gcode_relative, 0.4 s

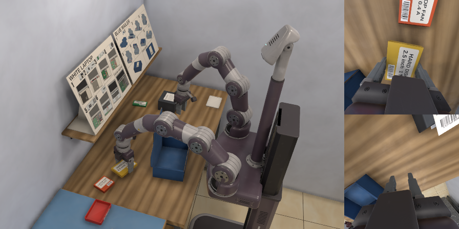R 392 -319 936, 2 -1 -100, -36 -93 0, 35. L 567 99 837, 0 0 -100, 93 -38 0, 77. Base. Camera 30 1230 2174, 20 -75 -62, -96 -29 4

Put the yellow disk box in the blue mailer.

T1 G91 G1 X-0.3 Y0.0 Z0.1
T2 G91 G1 X-28.2 Y70.0 Z25.7 A-0.1 B0.1 C-7.7 S72.0
